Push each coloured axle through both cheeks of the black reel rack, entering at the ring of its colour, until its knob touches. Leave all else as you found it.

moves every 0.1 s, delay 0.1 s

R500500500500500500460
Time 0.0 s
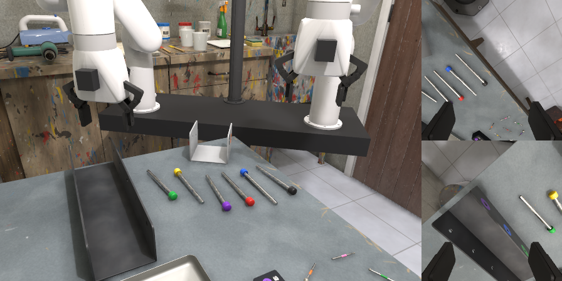C526 R447567403500600500598500479089e408479499 L554552403500600500598500479089e620468484

R502501499500506500460
R505503498500514499460
R511506496499527499460
R515509494499538498460
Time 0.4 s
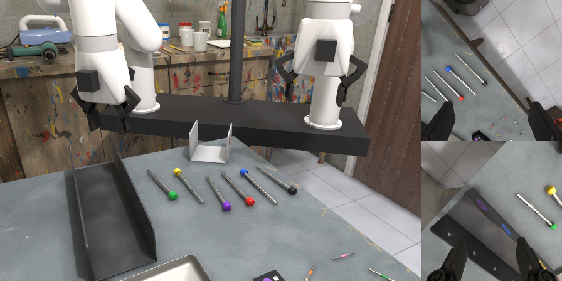C526 R448568403501600500595499467053e409478499 L554552403500600500598500479089e620468484

R520512493498545498480
R522513491498549498500
R524515491497550499500
R526516489497550499500
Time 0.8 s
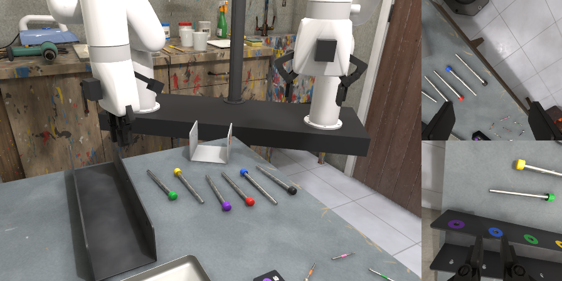C526 R457573399502600497551496414023e417478494 L554552403500600500598500479089e620468484

R526516490497549499500
R526516489497550500500
R527517490497550500500
R527516490497549501500e522509484
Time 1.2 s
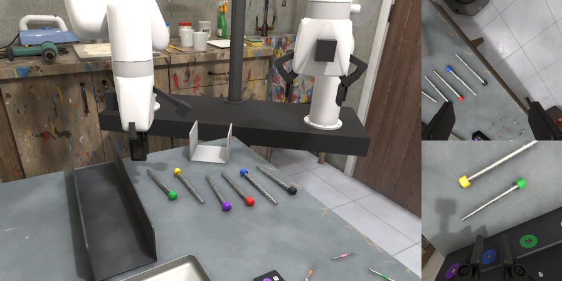C526 R466579395499600494494494400023e423479490 L554552403500600500598500479089e620468484

R523515491497549501500e521509486
R521513492497548502500e522509487
R517510494497543502500
R512507496498533502500
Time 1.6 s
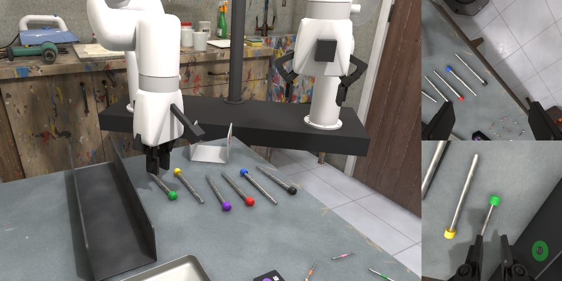C526 R476585392492599493430489430023e434484483 L554552403500600500598500479089e620468484

R506504497498521501500
R503502499499510500500
hold
hold
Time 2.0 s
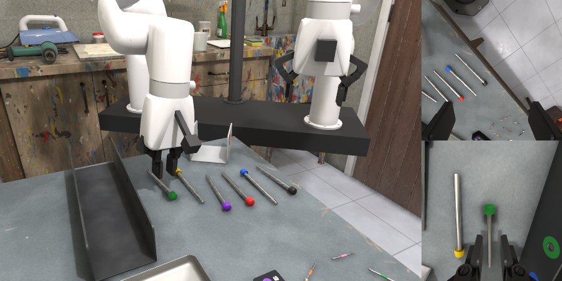C526 R477586391490599493417488445023e436485482 L554552403500600500598500479089e620468484

R500500500
R501501500
R500506500
R500512500
R499517500
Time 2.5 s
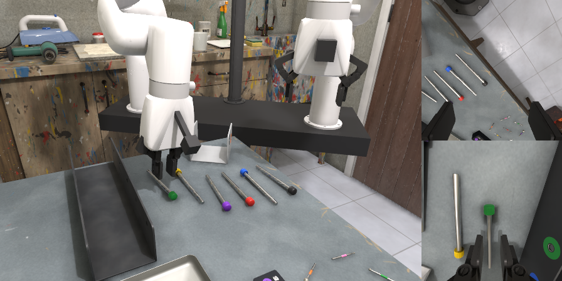C526 R477586391490599493418488445023e436485482 L554552403500600500598500479089e620468484

R500517500
R501515500
R500513501
hold
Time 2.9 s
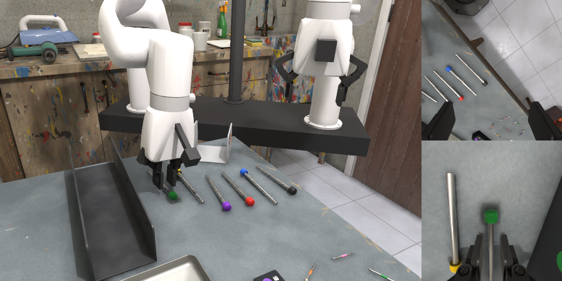C526 R477593391490599494418488444023e436488479 L554552403500600500598500479089e620468484

R500502500
hold
R500500500500500501478
hold
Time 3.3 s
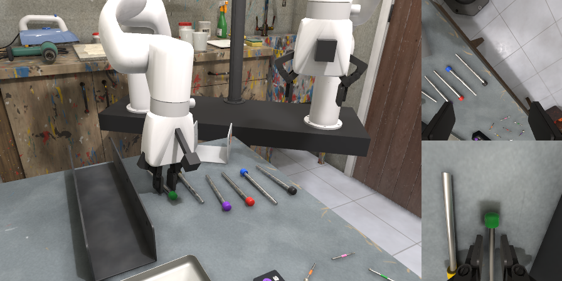C526 R477595391490599493418488445023e437488479 L554552403500600500598500479089e620468484

R501500500500500500500
hold
hold
hold
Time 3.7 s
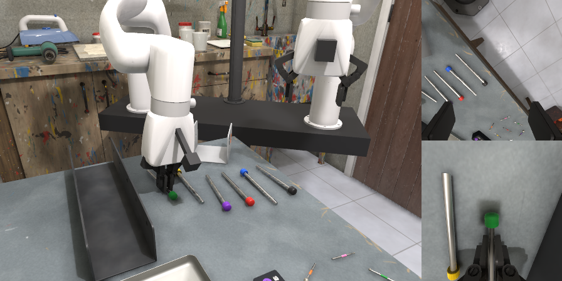C526 R477595391490599493418488445007e437488479 L554552403500600500598500479089e620468484

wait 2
R500491500
R500483500500499500500
R501477499500494500500
R503480500501485499500
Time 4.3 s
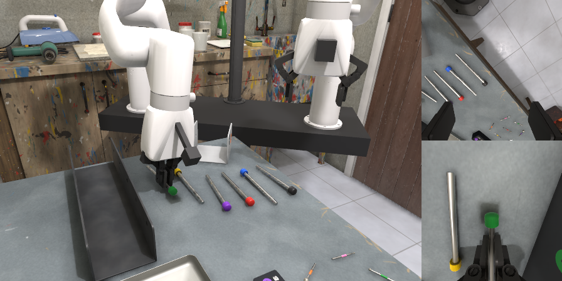C526 R478589391490599493419488442007e437486481 L554552403500600500598500479089e620468484

R506485502503470499500
R509485501504457499500
R514490503505449499500
R514493503505446500500
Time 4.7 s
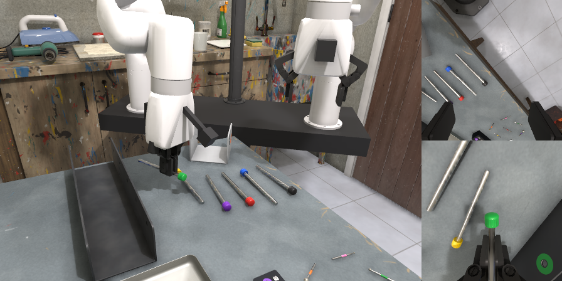C526 R481584392495600494459492409007e433485482 L554552403500600500598500479089e620468484

R513494503505446500500e489509492
R513497503505448501500
R509501502504455502500
R504502500503465501500
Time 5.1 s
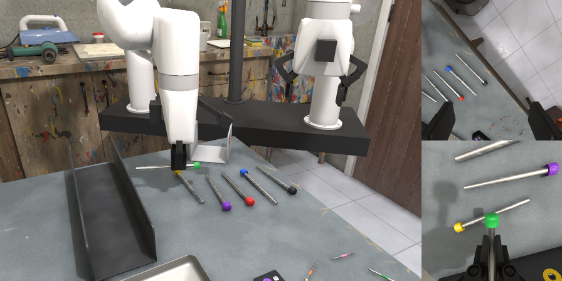C526 R486583393497600497526498404007e430489479 L554552403500600500598500479089e620468484

R497502498502479501500
R490501495
R492501496
hold
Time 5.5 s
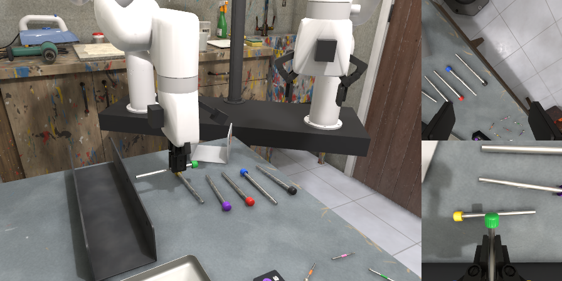C526 R483583392497600498544500410007e429490478 L554552403500600500598500479089e620468484

R500500500
hold
hold
R497500499
R495500497
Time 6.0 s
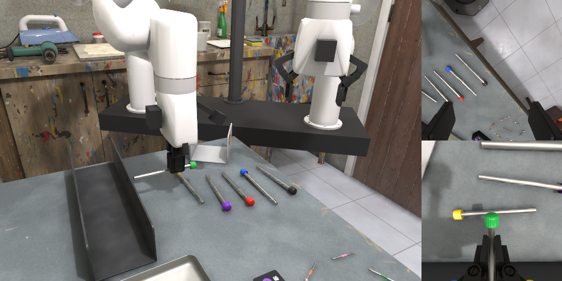C526 R483583392496600498544500410007e429490478 L554552403500600500598500479089e620468484

R493500496
R494500497
R495500498
R495500498
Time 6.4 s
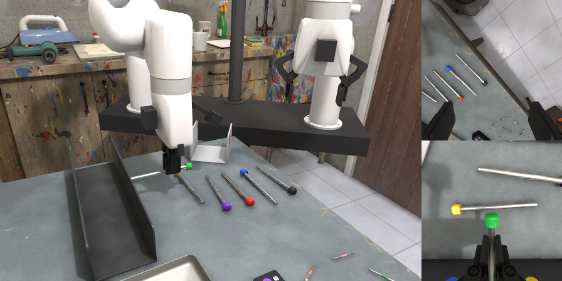C526 R481583390497600498544500410007e428491478 L554552403500600500598500479089e620468484

hold
hold
R500499500
hold
hold
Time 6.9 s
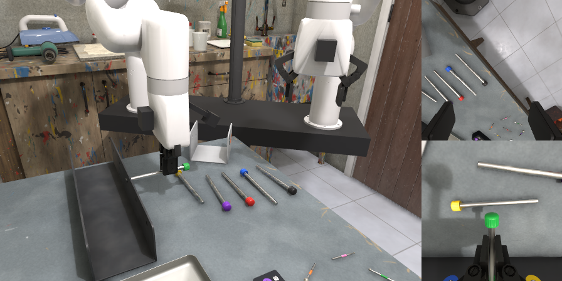C526 R480583390497600498544500410007e428491478 L554552403500600500598500479089e620468484

hold
R494500497
R487500493
R480500490
R479500490
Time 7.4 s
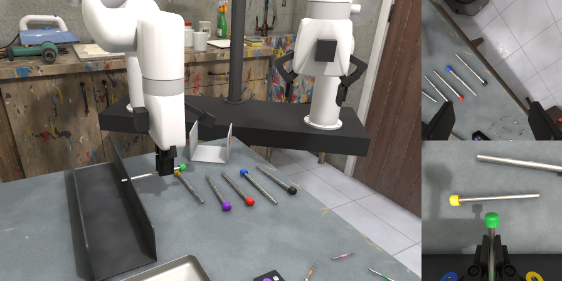C526 R476583388496600498543500410007e426491477 L554552403500600500598500479089e620468484

R481499491500499500500
R480499490
R479500490
R483500491
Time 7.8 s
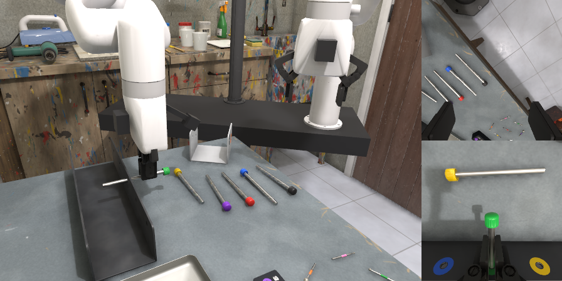C526 R468583384497600498544500410007e424492477 L554552403500600500598500479089e620468484

R491500495
R496500498
hold
hold
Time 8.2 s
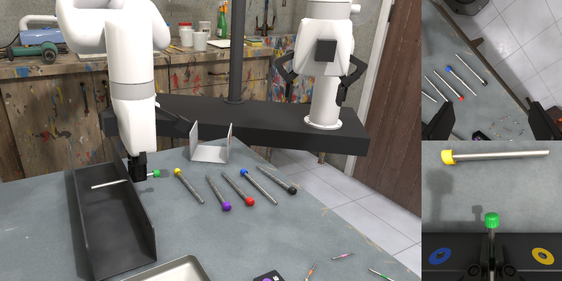C526 R465583383497600498544500410007e423493477 L554552403500600500598500479089e620468484

R500500500500500500521
hold
hold
R500500501
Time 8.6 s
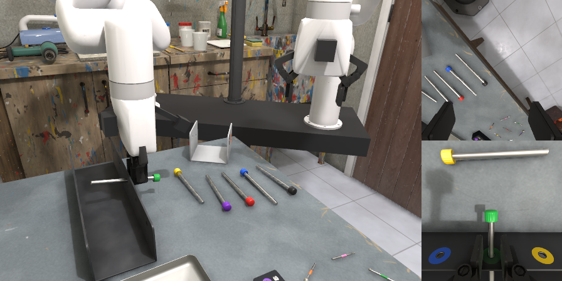C526 R465583383497600498544500410028e423493477 L554552403500600500598500479089e620468484

hold
hold
hold
R506503503498500504500
R513505506496500508500
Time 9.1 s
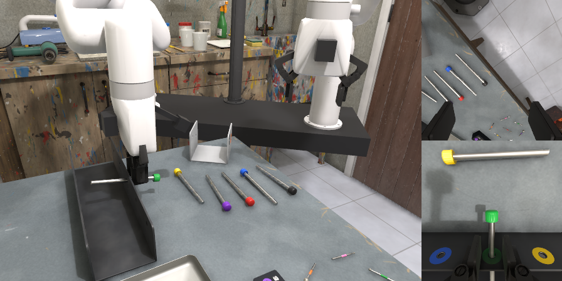C526 R465583383497600498544500410028e423493477 L554552403500600500598500479089e620468484

R522508510494499511500
R522508510493500513500
R519509510494500513500
R519507509495500511500
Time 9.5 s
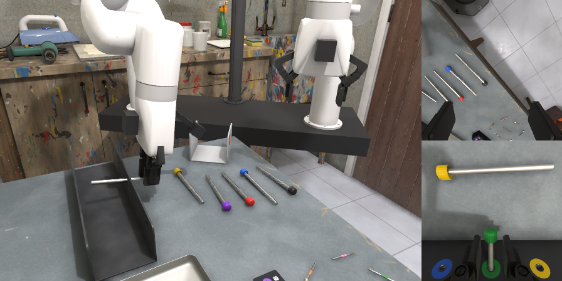C526 R471586386484598492544500410028e430490477 L554552403500600500598500479089e620468484

R511503505496500507500
hold
hold
R500500500500500500472
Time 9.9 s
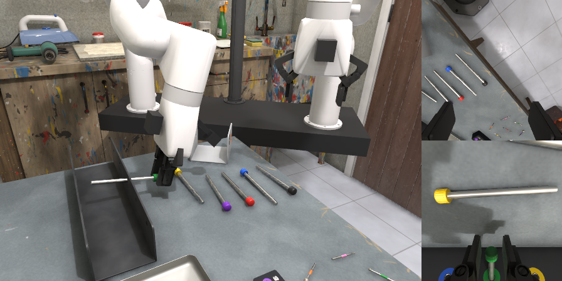C526 R476588388473595487544500410028e436490478 L554552403500600500598500479089e620468484

R501500500
hold
hold
hold
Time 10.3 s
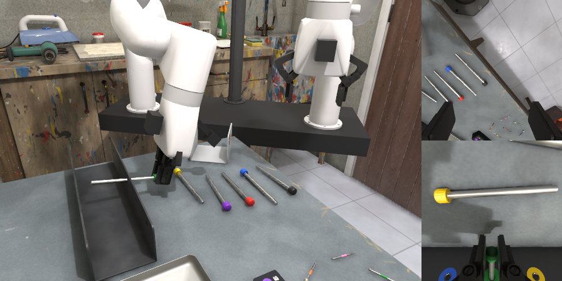C526 R476588388473595487544500410015e436490478 L554552403500600500598500479089e620468484

hold
R499498499502500497500
R498495499504500493500
R496493498505500490500
R497493498505500490500
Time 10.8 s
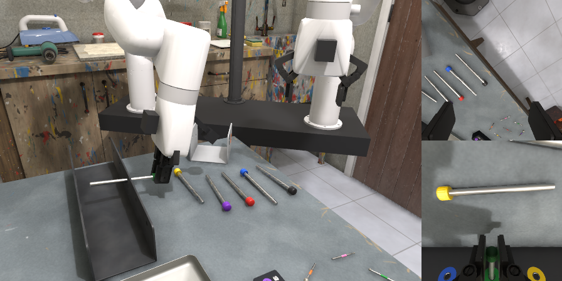C526 R476586388479597490544500410015e434490478 L554552403500600500598500479089e620468484

R495495498504500492500
R494496497503500495500
R494498497501500497500
hold
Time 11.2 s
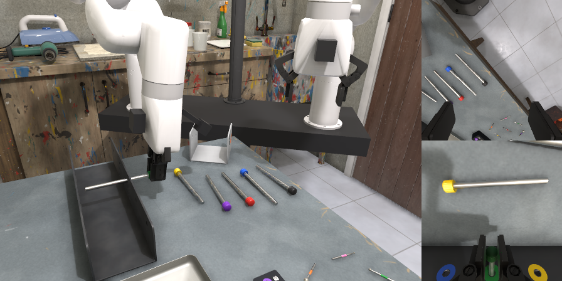C526 R473585387489599495544500410015e429491478 L554552403500600500598500479089e620468484

hold
R498500499
R495500497
R493500496
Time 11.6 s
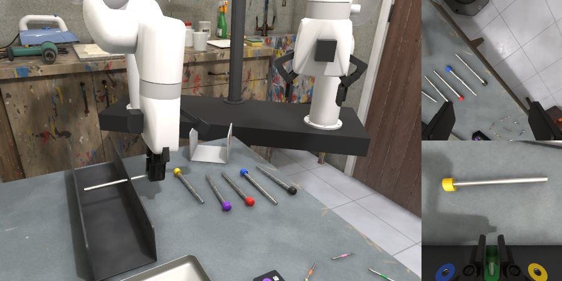C526 R473585386489599494544500410015e429491478 L554552403500600500598500479089e620468484

R493500497
R495500497e495503498
R495500498
hold
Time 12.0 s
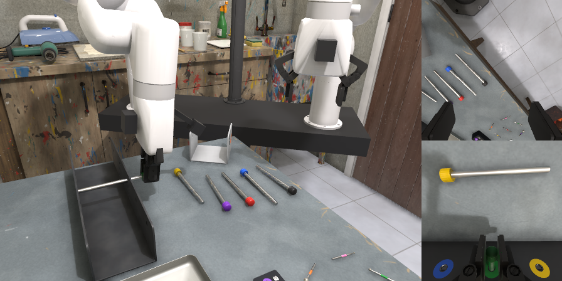C526 R470585385489599494544500410015e427491477 L554552403500600500598500479089e620468484

hold
hold
R496500498
R491500495
R487500494
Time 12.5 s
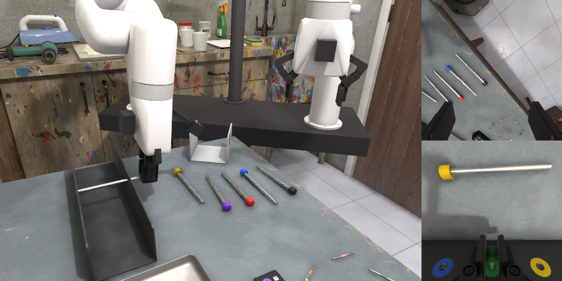C526 R469585385489599494544500410015e426492477 L554552403500600500598500479089e620468484

R488500494
R492500496
R494500497
R496500498
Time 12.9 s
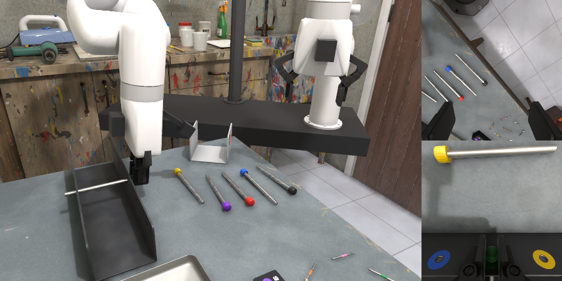C526 R465585383489599494544500410015e425492477 L554552403500600500598500479089e620468484

hold
hold
R498500499500500500513
hold
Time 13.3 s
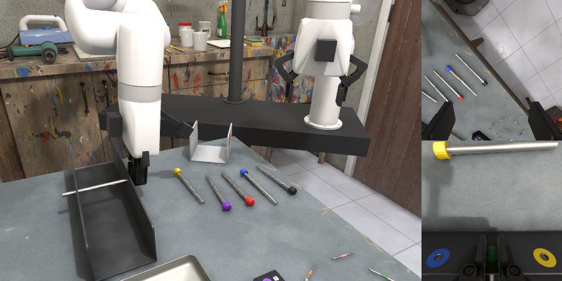C526 R465585383489599494544500410019e425492477 L554552403500600500598500479089e620468484

hold
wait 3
R505497503
R512493507
R520489510501496500500
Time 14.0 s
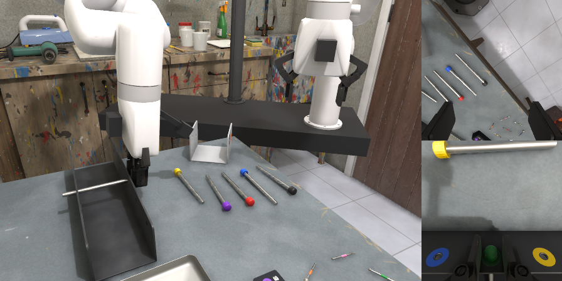C526 R465584383489599495544500410028e426491477 L554552403500600500598500479089e620468484

R523488512501490500503
R519489512503475500500
R517491513504461500500
R517495513505451501500
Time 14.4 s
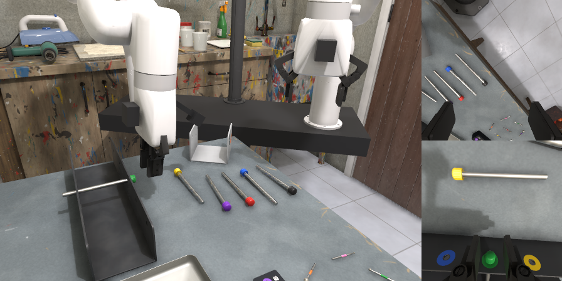C526 R474580388491599495562502422031e426489479 L554552403500600500598500479089e620468484

R519500515506449501500
R522505516506449502500
R520508516505449503500e495507495
R517512515504449504500
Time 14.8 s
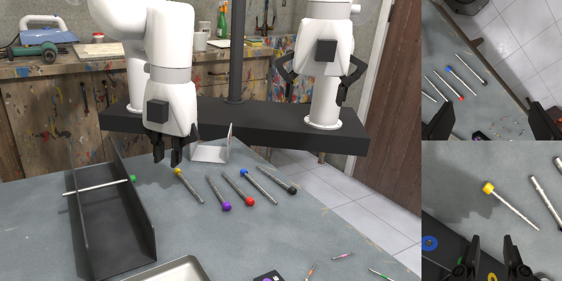C526 R481580393492600496598507480031e425491478 L554552403500600500598500479089e620468484

R516513513504451504500
R513512510503460504500
R509511507502471503500
R504507504501484501500
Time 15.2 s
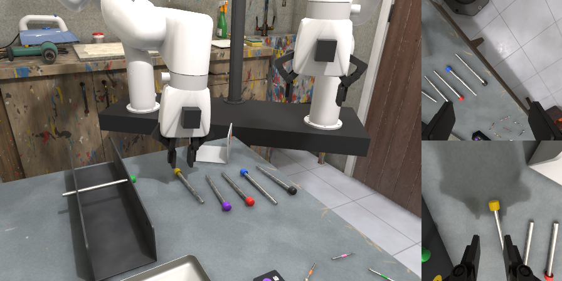C526 R486584398490599495593511535031e424493477 L554552403500600500598500479089e620468484

hold
hold
hold
hold
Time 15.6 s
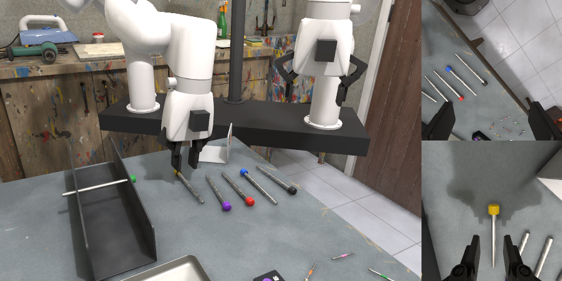C526 R487586399490599494587512548031e424493476 L554552403500600500598500479089e620468484

R500506500
R500512500
R499518500500500501500
R499517500
R500515500
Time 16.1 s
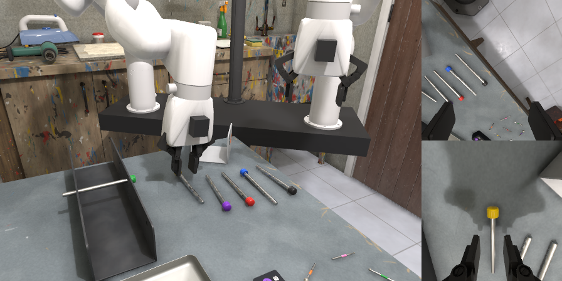C526 R487590398489599494587512548031e424495475 L554552403500600500598500479089e620468484

R500512500
R500507500
R500503500
hold
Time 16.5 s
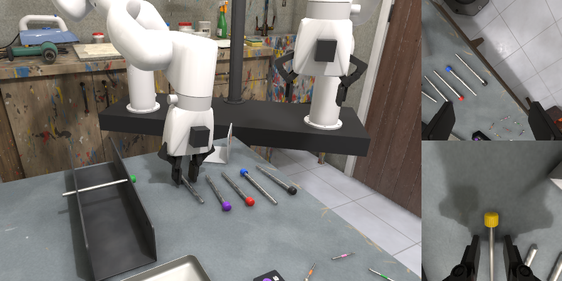C526 R487594398489599494587513548031e425497474 L554552403500600500598500479089e620468484

R500500500500500500469
hold
hold
R500500500
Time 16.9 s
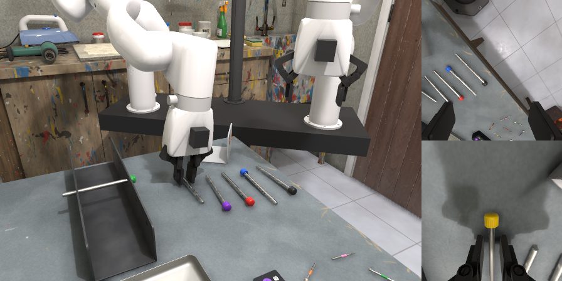C526 R487594398489599494587513548008e425497474 L554552403500600500598500479089e620468484

hold
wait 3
R500491500
R500483499500501500500
R502476496499509499500
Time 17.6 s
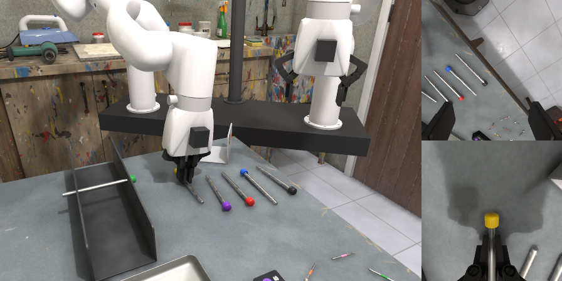C526 R487593399489599494587513548007e425495475 L554552403500600500598500479089e620468484

R503480493500520498500
R504484486500535497500e510504496
R507487480500546496500e515509491
R509491476499553496500e519513489
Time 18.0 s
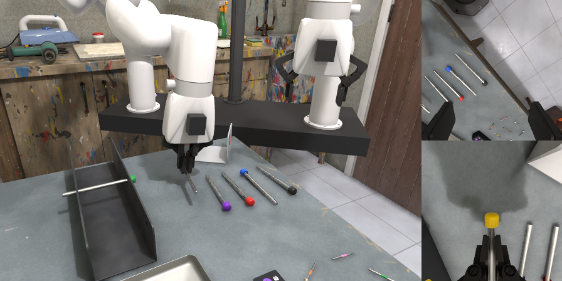C526 R488586396490599496596511525007e427495475 L554552403500600500598500479089e620468484

R510493473498554496500
R510494472497554497500
R508497473497553497500
R508499476496551497500
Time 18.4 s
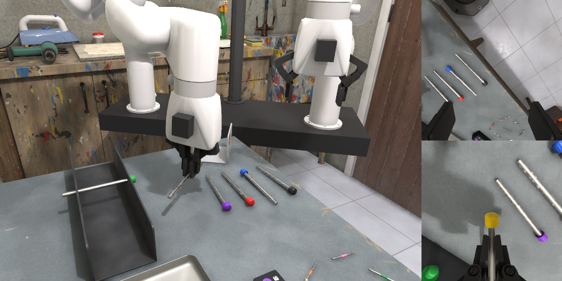C526 R492582384495600501584505446007e437501470 L554552403500600500598500479089e620468484

R504502480496545498500
R497503485497530499500
R491501489498515500500
R491500494
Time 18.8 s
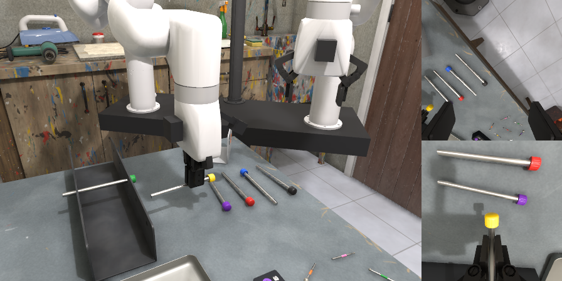C526 R493583378497600499548501412007e441504469 L554552403500600500598500479089e620468484

R496500498
hold
hold
R498500498
